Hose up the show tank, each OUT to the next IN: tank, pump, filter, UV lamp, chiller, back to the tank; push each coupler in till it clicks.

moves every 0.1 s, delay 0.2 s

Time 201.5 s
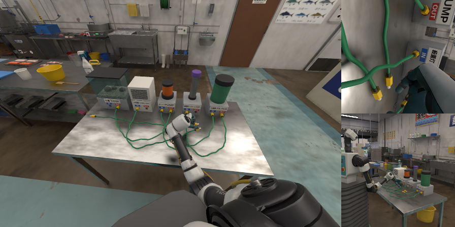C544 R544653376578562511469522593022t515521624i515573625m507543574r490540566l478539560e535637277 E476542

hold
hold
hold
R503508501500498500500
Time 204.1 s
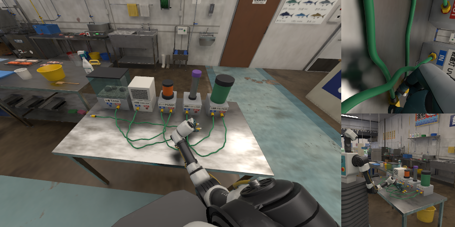C544 R549666379577562515465522591004t515533624i516559626m507544567r490540559l479540554e541638275 E476542

R499479500505495491500t503525490i505475489m500500497l500501498
R499476501506490492500t501517495i503482494r500501499
R500477500506485494500t501514496i502485495m500501498l500501499
R501477501505483495500r500501499
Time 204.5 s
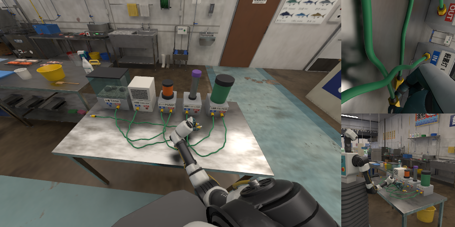C544 R549660379581554523460521589004t515532625i515560626m507544564r490541557l478541551e541639273 E476542

R502479503505482497500r500501499
R502479505505482498500r499502499
R502481506505482499500
R502482506504481501500
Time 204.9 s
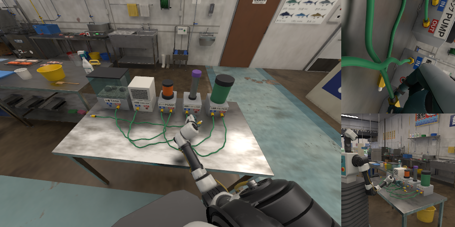C544 R549653381576548543443518580005t515532625i515560626m507545563r490542556l478542551e547640269 E476542

R502484508503481502500
R503485509503481503500t501517495i503482494
R503488511502482504500t502520493i504480492
R504491512500482504500t502522492i504477491
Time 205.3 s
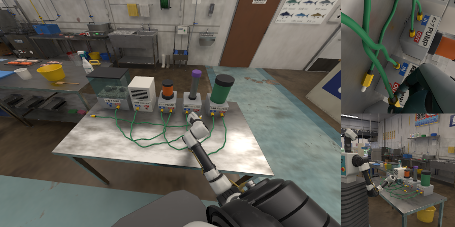C544 R550646385561546564424513564005t515532625i515560626m507545563r489543556l478542551e561638268 E476542

R503494513499482505500t502525491i504475489
R504498513497482506500t502527489i504472487
R504502514495483506500t502528489i504471487
R504504515494483506500
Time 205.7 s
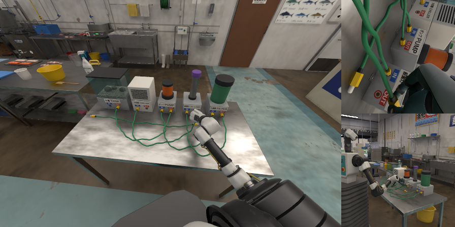C544 R550644391540549577410507542004t516533625i517560626m507545563r489543556l478542551e578630271 E476542

R503505516492484506500
R504506516490484506500
R503506515490487505500
R502505513491492504500
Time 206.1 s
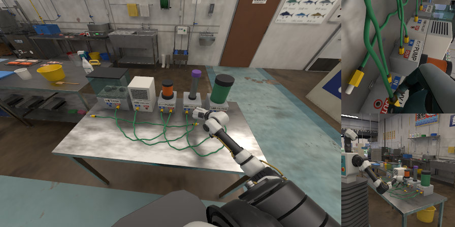C544 R551647397518559579402503520004t516533625i516560626m507545563r489543556l478542551e590619279 E476542

R499503509493496502500
R498500503496499501500
Rt501521493i503478491
Rt500513496i502485495
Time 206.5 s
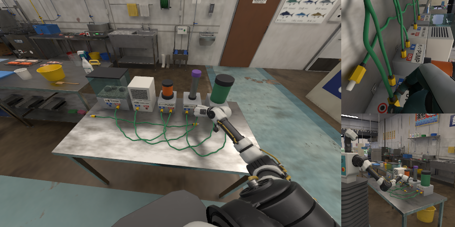C544 R552649402507568573401500510004t516533625i516560626m507545563r489543556l478542551e588615288 E476542

hold
R499500499
R499505500499499500500
R499511500498498500500
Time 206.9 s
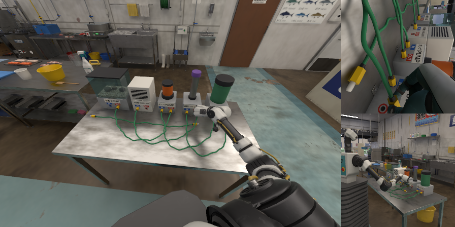C544 R552649402508568573401500510005t516532625i516560626m507545563r489543556l478542551e588615288 E476542

R499515502496497500500
R499517503495496501500
R499513506496496501500
R500508507496497500500
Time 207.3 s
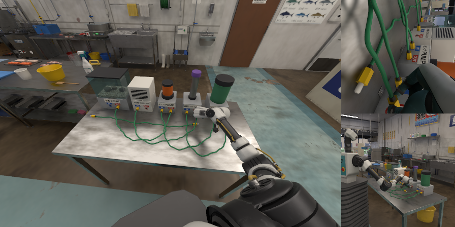C544 R551656403504572570400500507005t516532625i516560626m507545563r489543556l478542551e584616291 E476542

hold
hold
hold
hold
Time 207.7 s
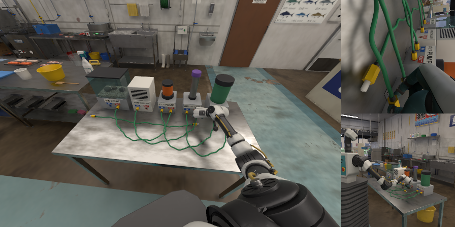C544 R551659405503574567400500504005t516532625i516560626m507545563r489543556l478542551e581616294 E476542

hold
R499498500501499500500
R499497502502499500500
R500497502
R500497502502500500500
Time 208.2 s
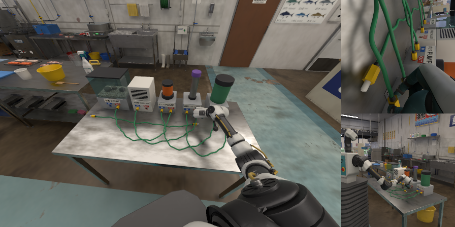C544 R551659405502574568400500503005t516532625i516560626m507545563r489543556l478542551e581616295 E476542

R500498503
R500498505
R500498505
R500497505
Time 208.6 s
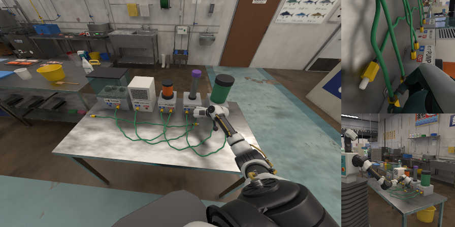C544 R552658407502572569400500503005t516532625i516560626m507545563r489543556l478542551e580616295 E476542

R500497505
R500497506t498516495i502481493
R501497507t498518494i503479492
R501497507t498521492i504476490
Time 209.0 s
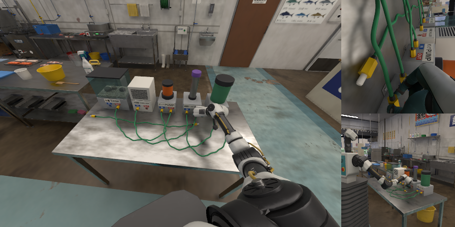C544 R552658409502572569400499503005t517533625i516560627m507545563r489543556l478542551e578615298 E476542

R501497505t498524491i505474488
Rt498526490i503471487
Rt498527489i501470485
Ri504471486
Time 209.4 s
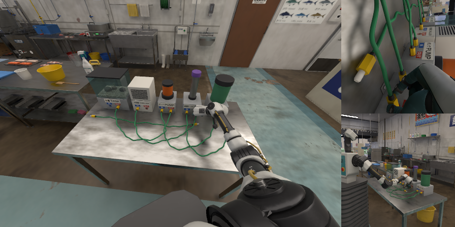C544 R552658411502573569400499503004t518533624i518560626m507545563r489543556l478542551e577615300 E476542

hold
R500497502t499514496i502484495
R500498501t499500500i499500500
R499498500t500498500i500502500
R499498499t500496500i500504500
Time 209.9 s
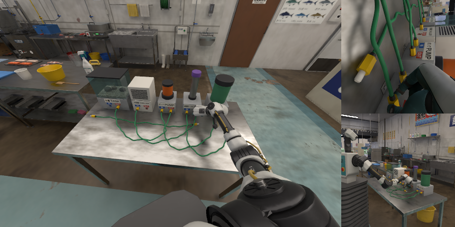C544 R552658410502573569400500503005t517533625i516560626m507545563r489543556l478542551e577615300 E476542

R500499498501501500500t499493500i500508499m500500502r500499502l500499501
R500501495503502499500t498493500i499507499m500497504r501496504l501498505
R500502492505503499500t498497500i499503499m500498507r500499505l500499503
R499502490506503500500t499501500m499499507r500499503l501499505
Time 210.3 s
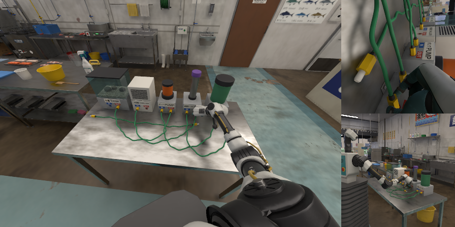C544 R552658410503572570400500504014t517527625i516567626m507544564r490543557l478541552e578616297 E476542

R499501488505503500500t499508500i500495500m499501507r500500507l501499505
R498500486505503499500
R498499488504502500500t500506500i500495500
R498499493503501500500t500506500i500494500r500500501
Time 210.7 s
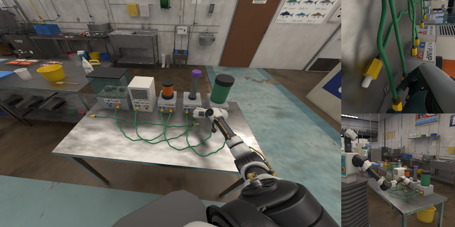C544 R552660407506567574400500508013t515527625i515568625m506543572r490541562l478540557e581618293 E476542

Rt500505500i500494500
Rt500506500i501494500
R499498499t500506500i501494500
Rt500506500i500499500
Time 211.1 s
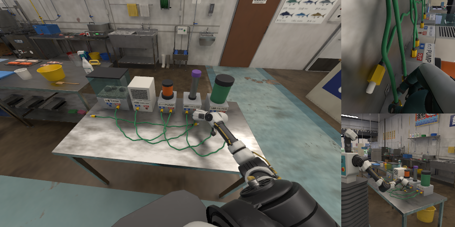C544 R552660405507564577400500510001t515536625i515560626m506543574r490540566l479539559e583619288 E476542

Rt500508497i501491497
Rt501519493i503480493m500500497r500500497l500500498
Rt503528487i506470487
Rt504532485i507468485m500500497r500500497l501500497
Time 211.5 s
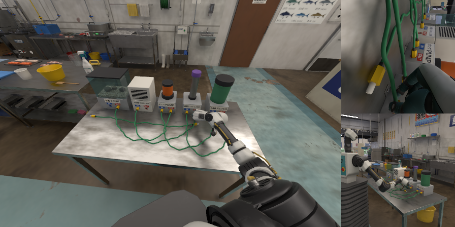C544 R552660404507564577400500510000t515539625i516559626m506543574r490540566l479539559e583619288 E476542

R500497501i507469484m500500497r500500497
R501496506i506469484m500500497r500500497l501501498
R501495509m500500497r500500497l500500498
R501495512m500500497r500500497l500500498
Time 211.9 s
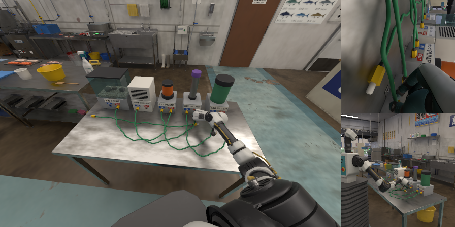C544 R552660404507564576400500510000t515538625i516556626m506543570r490540562l479539556e583619288 E476542

R501495513m500500497l500500498
R501495514m500500497r500501497l500501498
R501496512m500500497l500501498
R501495510
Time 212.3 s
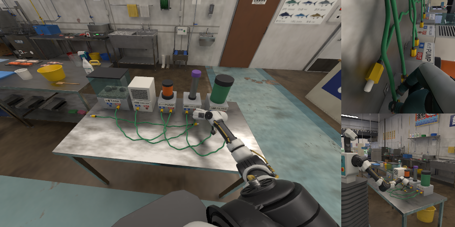C544 R552659407507565576400500510000t516538625i517556626m506544566r490540559l479540554e581619292 E476542

Rm500501498r499501499l500501499
hold
hold
R500496504501500500500t502528487i504473487m500500501r500501500
R499498499t500511494i501489494m500499505r500500502l500500501
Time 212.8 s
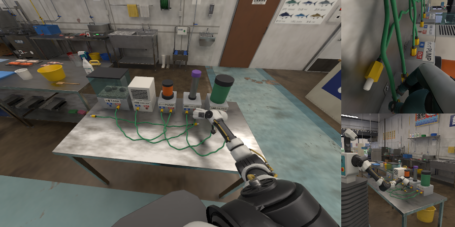C544 R552659408507565575400500509000t516539625i517557626m506545563r490542557l478541551e581619293 E476542

R499498499t499490499i499509499m500499510r500499506l501498505
R499496499500500500500t499483500i498516500m500500506r500499505l501498507
R499489495498501502500t499481500i498517500m500500503
R499483492496503504500t500489500i499510500m500500502r500500502l500499504
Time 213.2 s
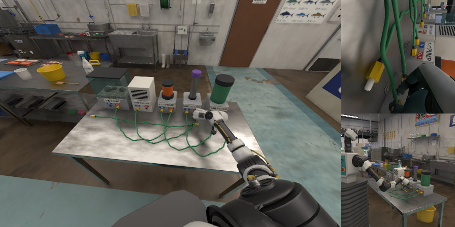C544 R552660406507565576400499510002t516535624i516560625m506543570r490541560l479540555e582619290 E476542

R499482491493507507500t500497500i500502500m500500503r500500502l500500502
R500484493491509510500r500500502
R500487494489511512500r500500502
R501487495489511513500m500500501
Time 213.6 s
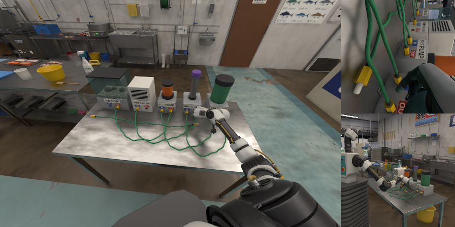C544 R552654403506572569402492518023t515521624i515573625m506544573r490541564l478539560e586616289 E476542

R501488495489511513500
R502489495489511512500r500499501
R502489494489511512500
R502490494489510512500
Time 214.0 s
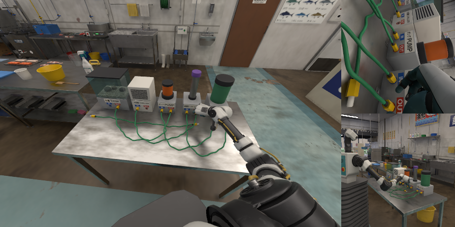C544 R553650401503583556409479535022t515521624i515573625m506544574r490541566l478539560e589613289 E476542

R503491494489510512500
R504492494488511512500
R505493494488511512500
R505494494489511512500
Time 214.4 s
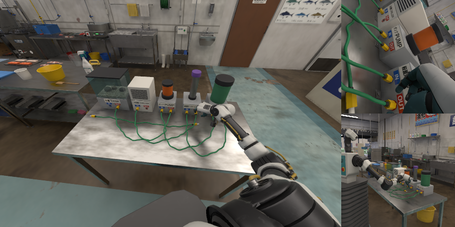C544 R554647399495591542420471553022t515521624i515573625m506544574r490540566l478539560e593610289 E476542

R506496494489511512500
R506497494489511512500
R506498495489511512500
R506499495489510512500
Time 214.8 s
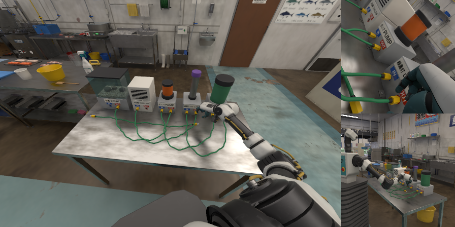C544 R556646396486594530433469567022t515521624i515573625m506544574r490540566l478539560e596607288 E476542

R506501495489510512500
R507502495489511512500
R507502496489511512500
R507502496489511512500
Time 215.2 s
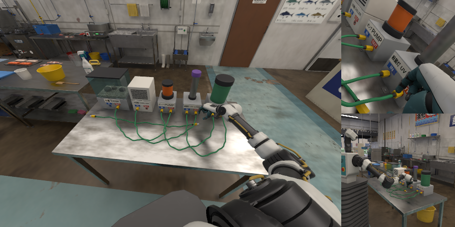C544 R558647394473595518449470581022t515521624i515573625m506544574r490540566l478539560e599604288 E476542

R506504496489511512500
R506505496489511512500
R506504496489510512500
R506504497488510512500
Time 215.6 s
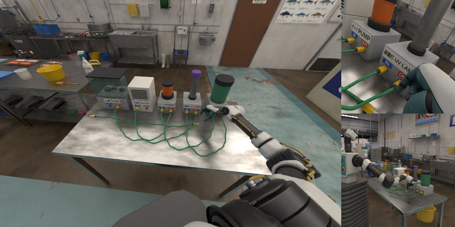C544 R561649392457590508470478593022t515521624i515573625m506544574r490540566l478539560e601602287 E476542

R505505497488511512500
R504505497489511512500
R504505496489511512500
R505504497489511511500
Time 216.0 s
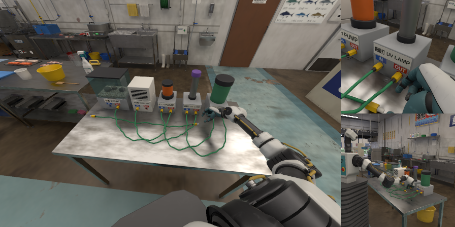C544 R563651391445583502485488598022t515521624i515573625m506544574r490540566l478539560e601601287 E476542

R504504497490510511500
R503504498491508509500
R501502498495505506500
R499499499498502502500
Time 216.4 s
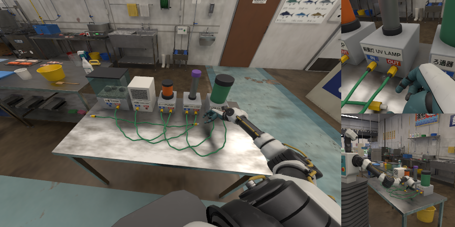C544 R564653390432573499501502600022t515521624i515573625m506544574r490540566l478539560e601601287 E476542

hold
hold
hold
B501501500
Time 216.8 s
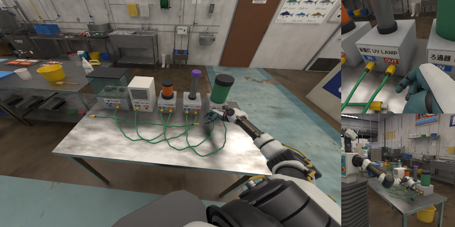C544 R564654390430571499504505600022t515521624i515573625m506544574r490540566l478539560e601602287 E476542

B503505500
R499498499 B505510500
B508515500
B512520500
B515525501
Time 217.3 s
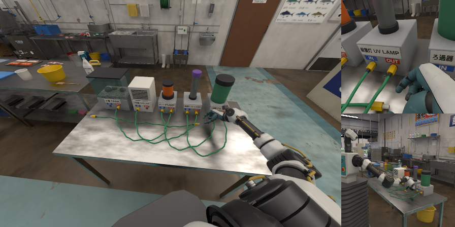C544 R564654390429571499503505600022t515521624i515573625m506544574r490540566l478539560e599601287 E476542

B517530501
B520534500
B522538500
B524542501
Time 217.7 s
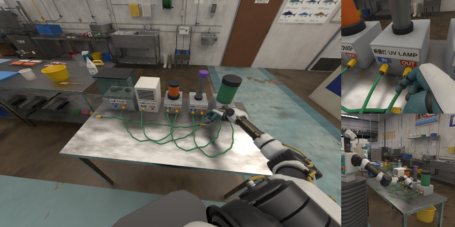C544 R564654390430571499503505600022t515521624i515573625m506544574r490540566l478539560e598601287 E476542

B526546501
B529549501
B531553501
B532555500
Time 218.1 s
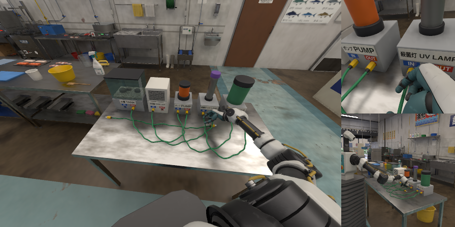C544 R564654390430571499503505600022t515521624i515573625m506544574r490540566l478539560e597601288 E476542

B533558500
B534560501
B535561501
B536562501
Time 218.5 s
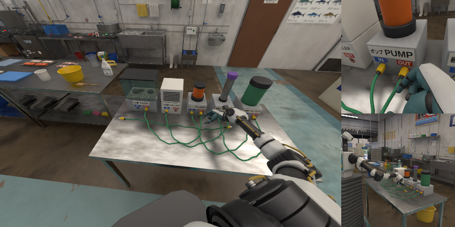C544 R564654390430571499503505600022t515521624i515573625m506544574r490540566l478539560e597602287 E476542

B537563501
B536563501
B537564501
B536563501
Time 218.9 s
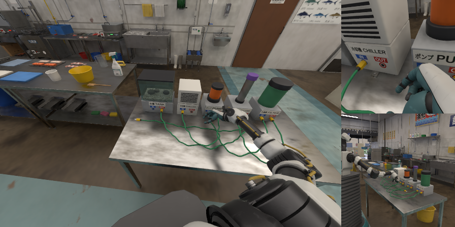C544 R564654390430571499503505600022t515521624i515573625m506544574r490540566l478539560e601602287 E476542

B536563501
B536562501
B534559500
B533557500
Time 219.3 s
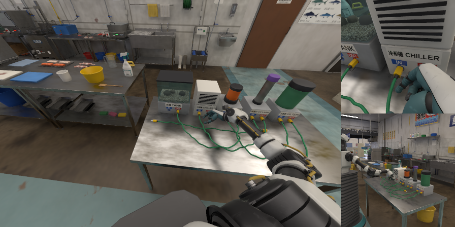C544 R564654390430571499503505600022t515521624i515573625m506544574r490540566l478539560e601602287 E476542

B532555501
B530551501
B528548501
B526545501
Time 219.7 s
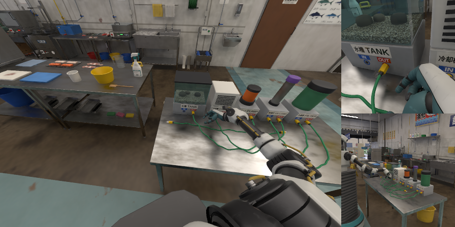C544 R565654390430571499503505600022t515521624i515573625m506544574r490540566l478539560e601602287 E476542

B524542500
B521538500
B519533500
B516528501
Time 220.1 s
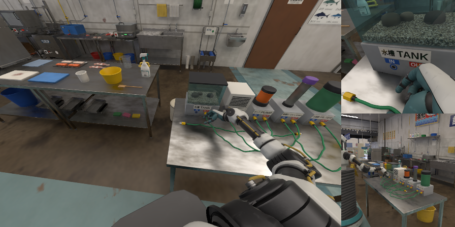C544 R565654390430571499503505600022t515521624i515573625m506544574r490540566l478539560e599602287 E476542

B514524501
B511519500
B508514500
B505509500
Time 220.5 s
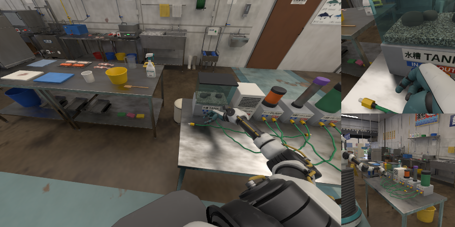C544 R565654390430571499503505600022t515521624i515573625m506544574r490540566l478539560e601602287 E476542

hold
hold
hold
R491503498500502500500
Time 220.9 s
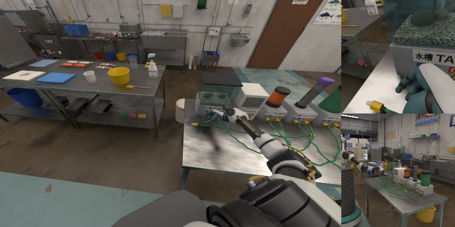C544 R565654390430571499503505600022t515521624i515573625m506544574r490540566l478539560e602602287 E476542

R481507498500503500500
R475513497500504499500
R476516498500505499500
R479520498500505500500
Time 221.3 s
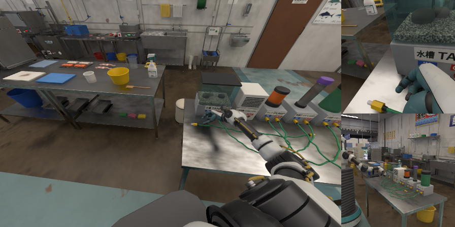C544 R561656390430571500505505600022t515521624i515573625m506544574r490540566l478539560e599604286 E476542

R482521499500504500500t500505500i500495500
R488518499
R493512500t500505500i500495500
R497506499t500505500i500495500
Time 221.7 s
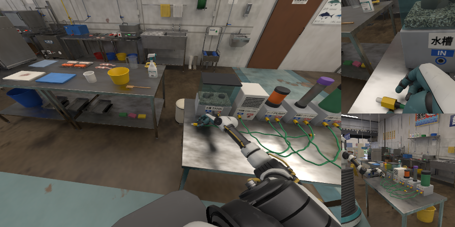C544 R552665390430571504512506599018t515523624i515570626m506544574r490540566l478539560e591616284 E476542

Rt500504500i500496500
Rt500504500i500496500
Rt500504500i500495500
Rt500504500i500495500
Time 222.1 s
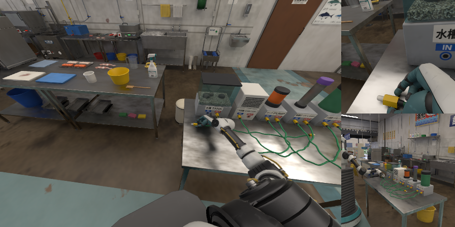C544 R552667391430571505512505599011t515529625i516566626m506544574r490540566l478539560e589617284 E476542

Rt499501500i499498500
Rt500510497i500489497m500500499r500500499l500500499
Rt501519494i502481493m500500497r500500497l501500497
Rt503525491i504475490
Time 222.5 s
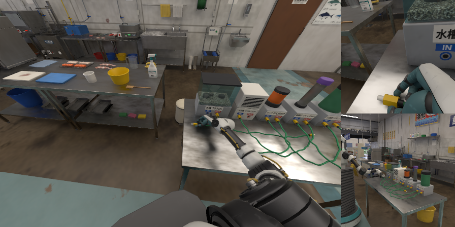C544 R552667391430571506512504599008t515530625i516564626m506544574r490540566l479539560e589617284 E476542

Rm500500497r500500497l501500497
Rm500500497r500500497
Rm500500497l500500498
Rm500500497r500500497l500500498
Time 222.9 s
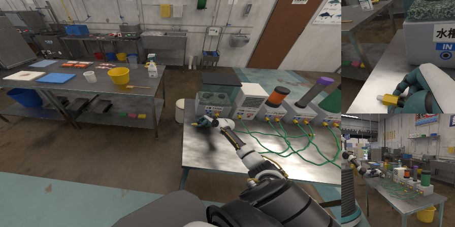C544 R552667390430571505512505599005t516532624i519561625m506544571r490540563l479539557e589617284 E476542

hold
Rm500500497r500501497l500501498
R495494496
R487484492500500500500m500500497r500501498l500501498
R478470489501501501500t502520493i499481493m500501497r500501498l500501498
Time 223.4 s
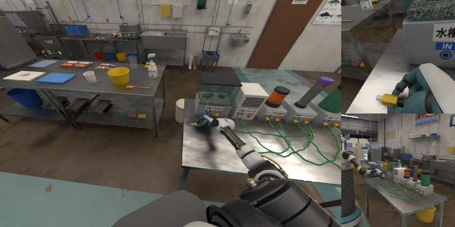C544 R552667390430571505512505599005t516532625i519561625m506544566r490540559l479540554e589617284 E476542

R471459486502501504500t502514496i498488496
R468454484502502507500t503513496i499489496r500501499
R466453483502502508500t503515496i502486496r500502499
R466453484503503508500t504518494i503484494
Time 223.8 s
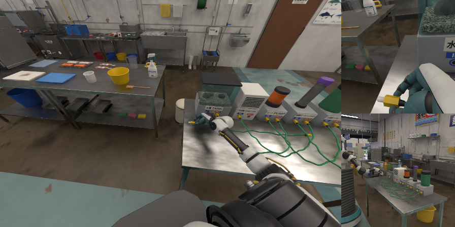C544 R543655386428569507514504599006t513532624i516561625m506545563r490541556l478541551e593615280 E476542

R466453485503503508500t504520493i503482493
R466454485502503508500t504522492i503480492r499501500
R466453485502502508500t505525491i504479492
R465454486502502508500
